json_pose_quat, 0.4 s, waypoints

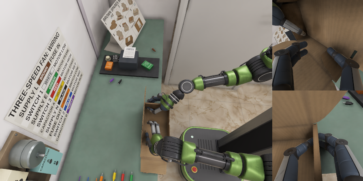R 563 -97 886, 82 -2 -58, 0 -100 3, 3, tips 0 -13 143, 12 8 146, -12 8 146. L 552 49 910, 33 -75 -58, 21 65 -73, 51, tips 0 34 146, 12 -35 147, -12 -34 147. Base. Camera 559 306 1706, 9 -52 -85, -99 -12 -4
{"right": {"position": [0.563, -0.097, 0.886], "rotation": [0.016, 0.888, 0.006, 0.459], "gripper": 0.003, "thumb": [0.000, -0.013, 0.143], "index": [0.012, 0.008, 0.146], "middle": [-0.012, 0.008, 0.146]}, "left": {"position": [0.552, 0.049, 0.910], "rotation": [0.197, 0.026, 0.888, -0.415], "gripper": 0.051, "thumb": [0.000, 0.034, 0.146], "index": [0.012, -0.035, 0.147], "middle": [-0.012, -0.034, 0.147]}, "base": [0.000, 0.000, 0.000]}

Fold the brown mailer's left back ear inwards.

{"right": {"position": [0.560, -0.095, 0.875], "rotation": [0.019, 0.882, 0.006, 0.471], "gripper": 0.000, "thumb": [0.000, 0.008, 0.134], "index": [0.012, -0.009, 0.138], "middle": [-0.012, -0.011, 0.137]}, "left": {"position": [0.509, 0.121, 0.915], "rotation": [0.198, 0.116, 0.871, -0.435], "gripper": 0.052, "thumb": [0.000, 0.035, 0.145], "middle": [-0.012, -0.034, 0.146]}}
